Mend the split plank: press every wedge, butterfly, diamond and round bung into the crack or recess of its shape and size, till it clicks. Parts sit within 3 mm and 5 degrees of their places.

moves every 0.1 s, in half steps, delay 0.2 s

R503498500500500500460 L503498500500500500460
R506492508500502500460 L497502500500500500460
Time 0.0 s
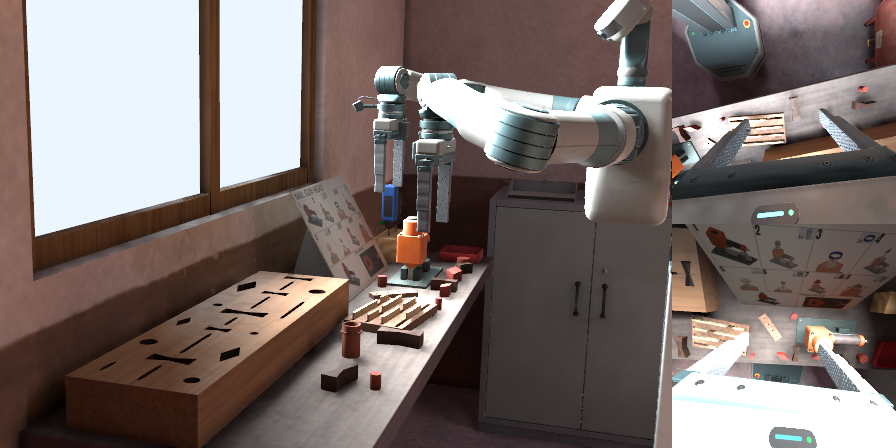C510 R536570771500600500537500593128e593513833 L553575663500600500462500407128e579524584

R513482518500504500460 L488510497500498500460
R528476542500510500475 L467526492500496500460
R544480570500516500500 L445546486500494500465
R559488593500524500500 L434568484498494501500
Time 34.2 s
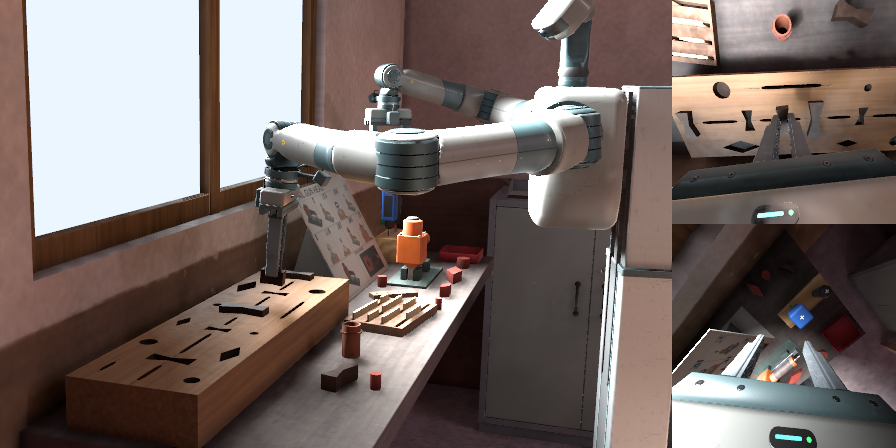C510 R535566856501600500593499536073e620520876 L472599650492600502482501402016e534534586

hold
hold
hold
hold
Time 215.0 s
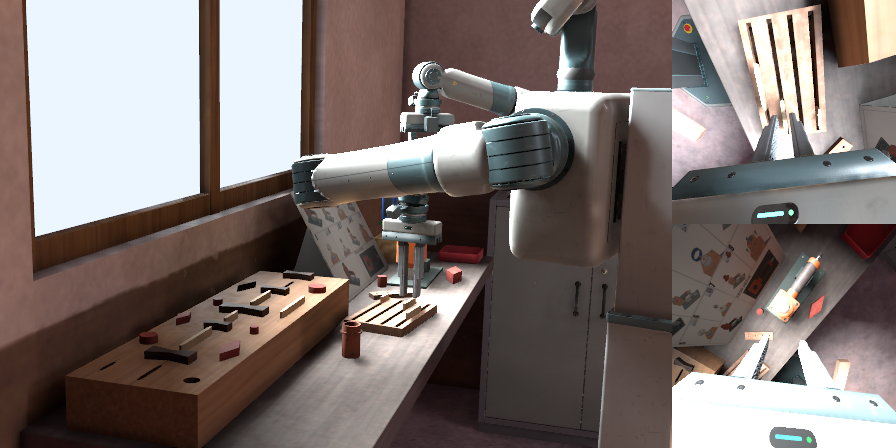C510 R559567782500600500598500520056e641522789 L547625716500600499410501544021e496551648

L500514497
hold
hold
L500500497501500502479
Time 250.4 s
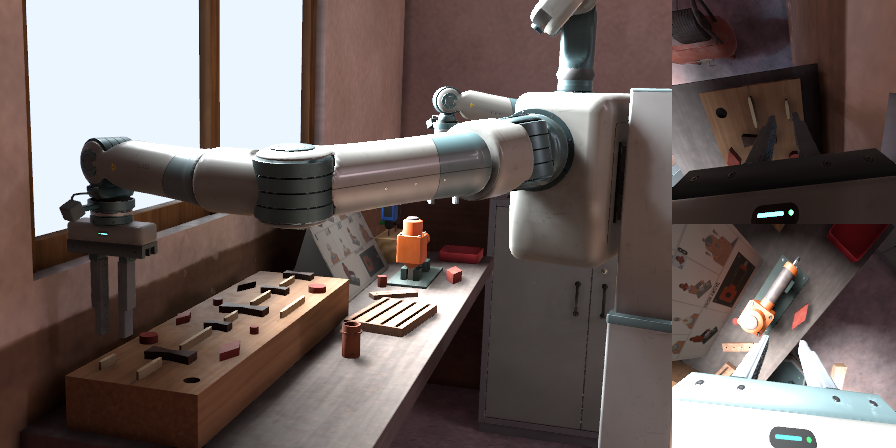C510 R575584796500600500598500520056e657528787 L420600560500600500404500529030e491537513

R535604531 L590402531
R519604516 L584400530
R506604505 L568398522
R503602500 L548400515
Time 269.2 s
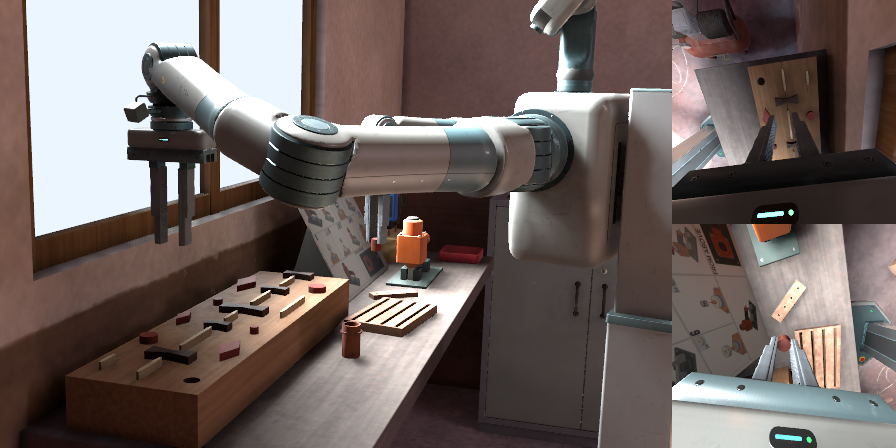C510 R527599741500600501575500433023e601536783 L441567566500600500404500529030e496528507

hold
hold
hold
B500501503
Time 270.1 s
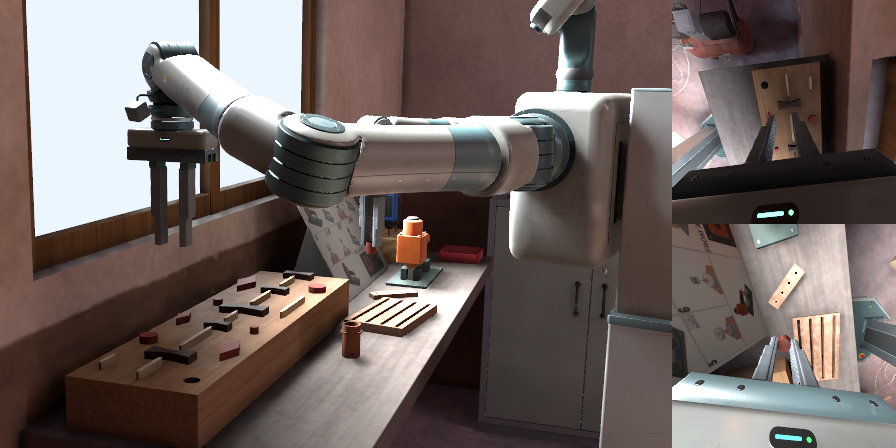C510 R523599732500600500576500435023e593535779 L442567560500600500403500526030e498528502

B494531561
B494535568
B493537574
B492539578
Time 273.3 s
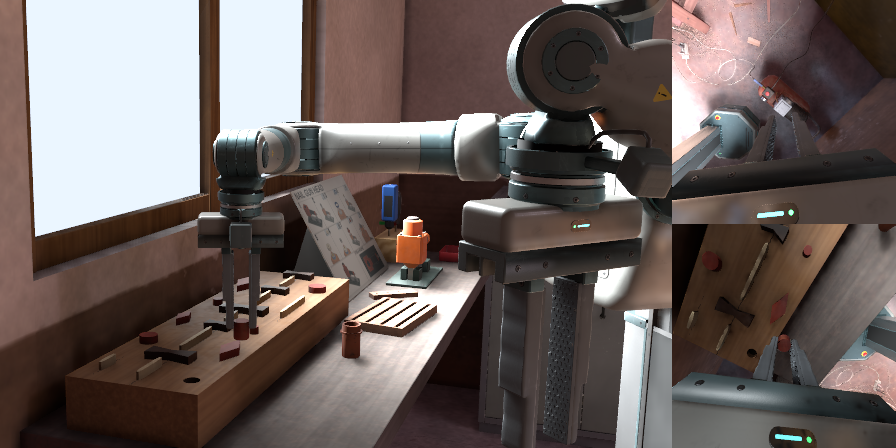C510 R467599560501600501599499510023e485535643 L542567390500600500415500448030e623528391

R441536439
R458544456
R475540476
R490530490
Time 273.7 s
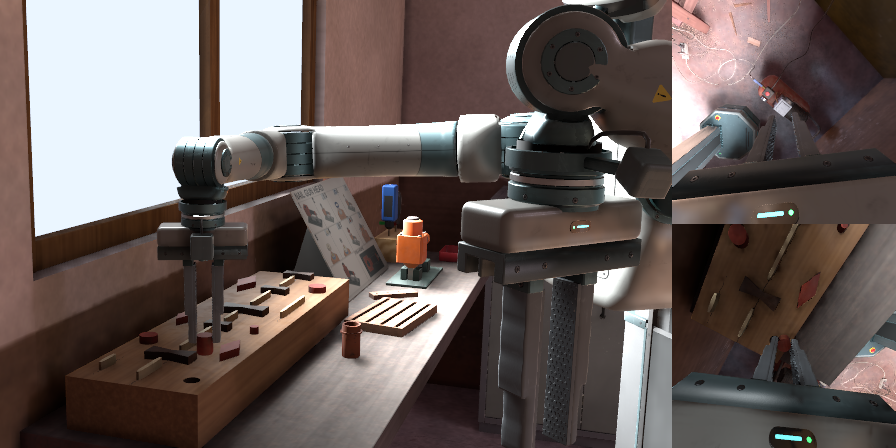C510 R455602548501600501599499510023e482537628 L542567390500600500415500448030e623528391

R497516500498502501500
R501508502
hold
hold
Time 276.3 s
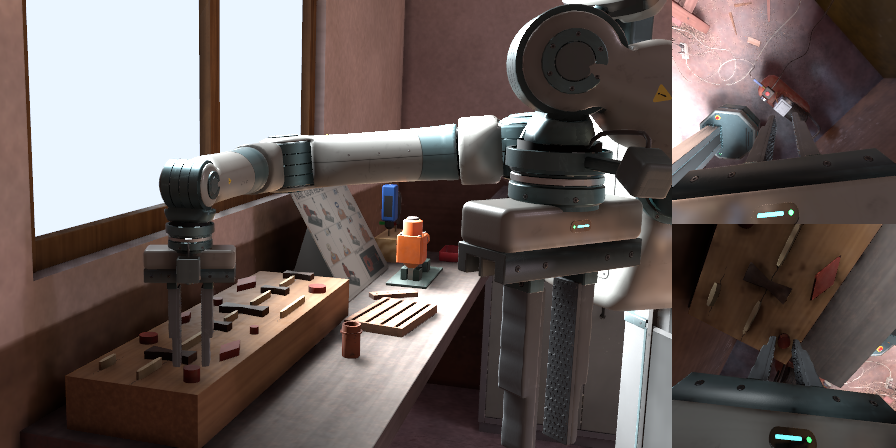C510 R452608544500600500600500510030e482540625 L542567390500600500415500448030e623528391

R501498502500500500470
hold
hold
hold
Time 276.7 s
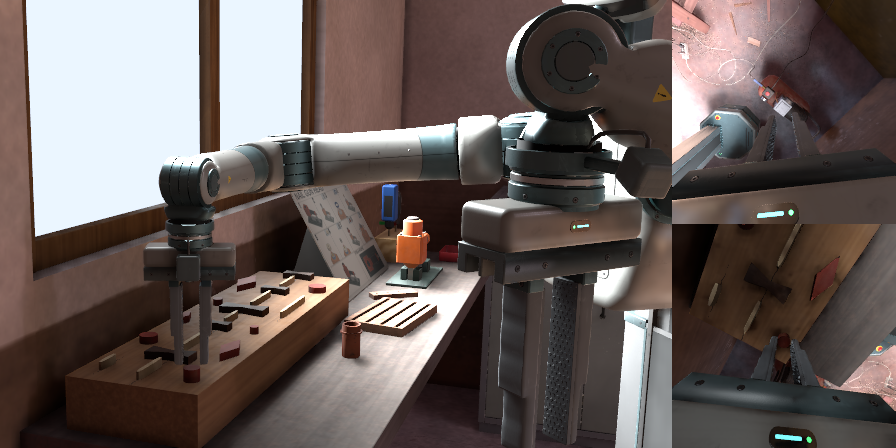C510 R452608544500600500600500510010e482540625 L542567390500600500415500448030e623528391

R502506503
R502518503
R502526503
R500530503
R500530503
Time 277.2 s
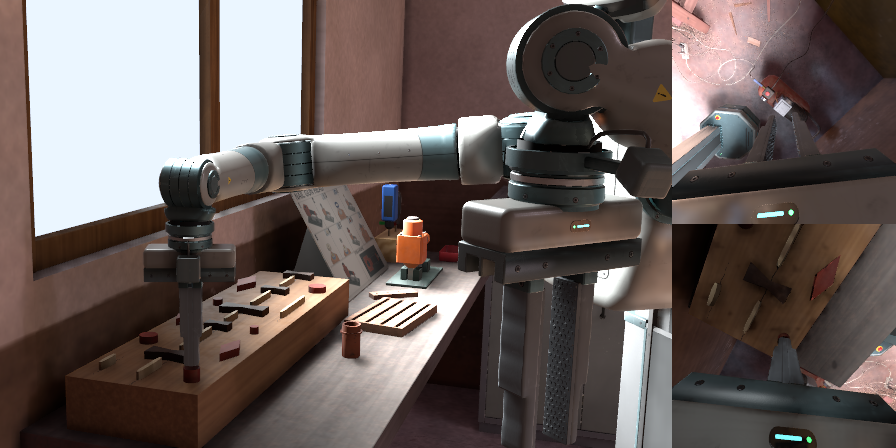C510 R452609544500600500600500510000e482540625 L542567390500600500415500448030e623528391

R501536502
R501538502
R501540502
R500532503
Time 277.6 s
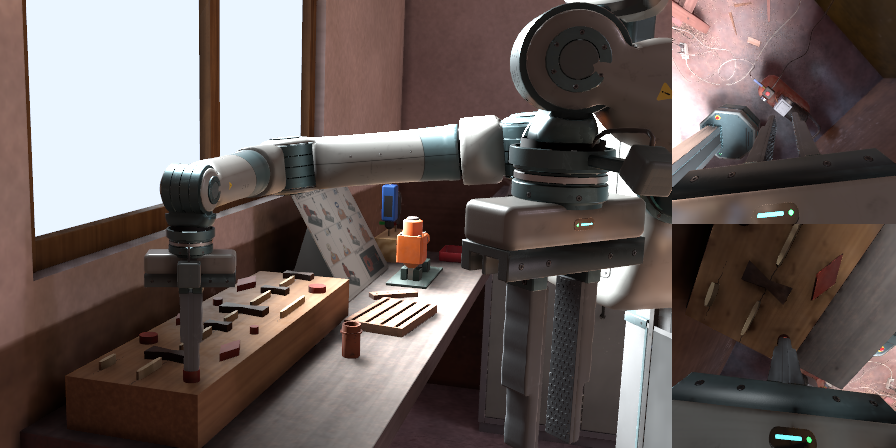C510 R452610544500600500600500509000e482542624 L543567391500600500415500448030e623528391

R502514503
R501504504
hold
hold
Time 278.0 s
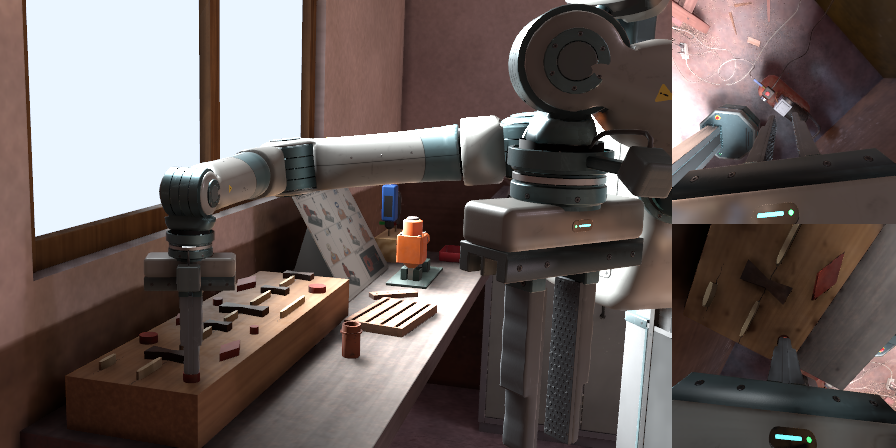C510 R452611544500600500600500509000e482542624 L543567391500600500415500448030e622528391

R501504502
hold
hold
R501492502
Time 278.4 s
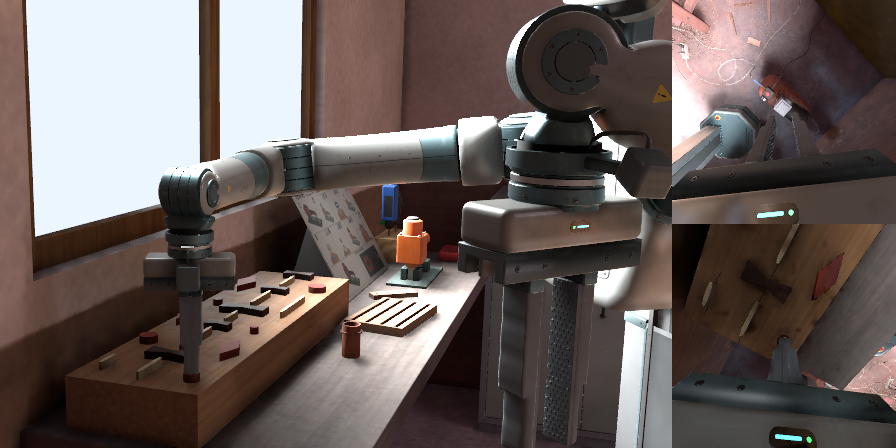C510 R452611544501600500600499509000e482542624 L542567390500600500415500448030e623528391

R502478503
R509450508
R520422517498498501540
R539406533498500501540
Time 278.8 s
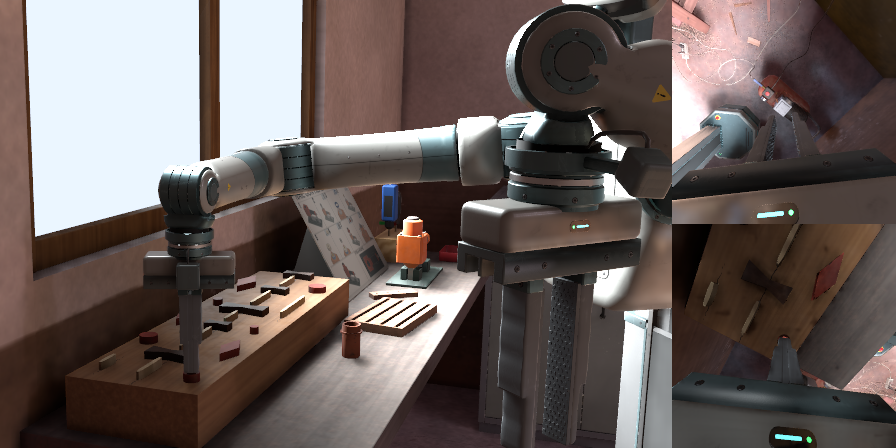C510 R452610544501600500600499510000e482542624 L542567390500600500415500448030e623528391

R554400547500500500540
R567402558500500500536e507446560
R573406563
R573414563
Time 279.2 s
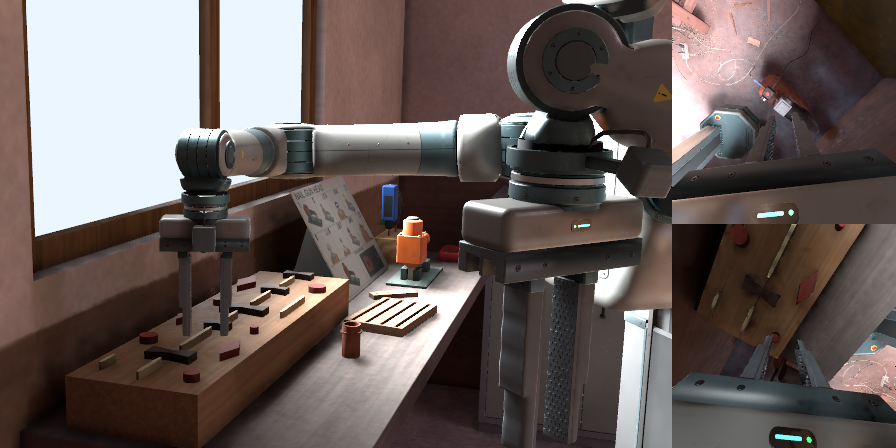C510 R458596549500600499600500510058e482535630 L542567390500600500415500448030e623528391

R571426560502500499500
R557448547
R540470535
hold
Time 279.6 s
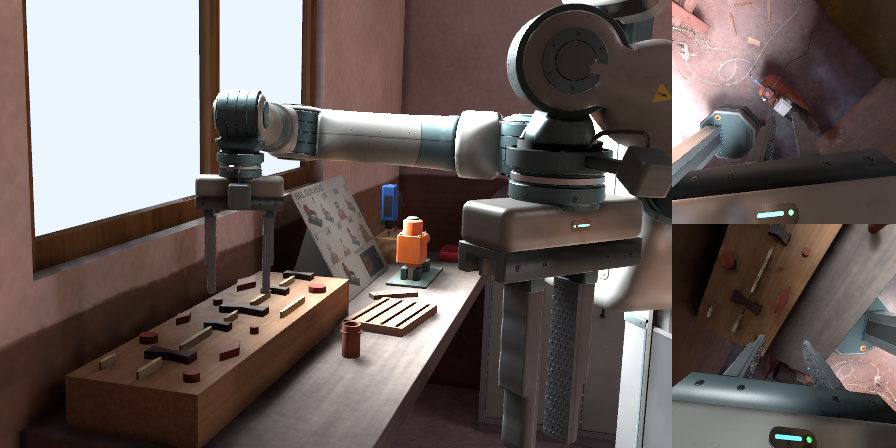C510 R469583558499600499600501510070e484527641 L542567390500600500415500448030e623528391

hold
hold
hold
hold
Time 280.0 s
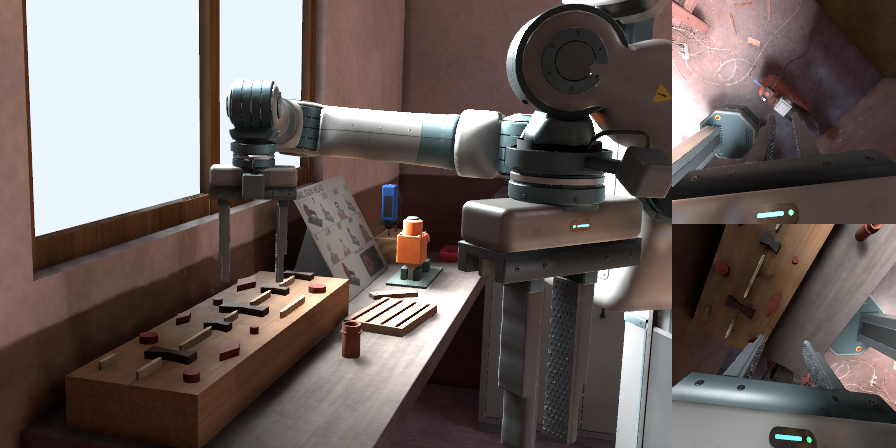C510 R472580561500600500600500510070e485526645 L542567390500600500415500448030e623528391

hold
R502500503
hold
hold
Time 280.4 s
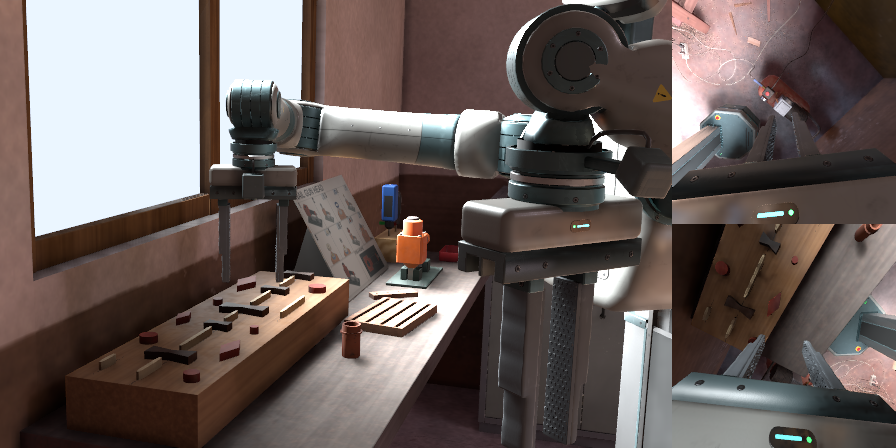C510 R472580561500600500600500510070e485526645 L542567390500600500415500448030e623528391

hold
hold
hold
hold
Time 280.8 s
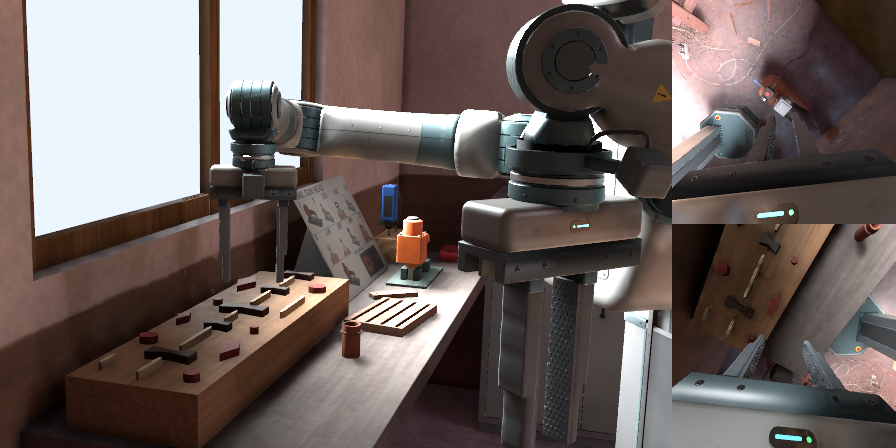C510 R473580561500600500600500510070e485526645 L542567390500600500415500448030e623528391

done
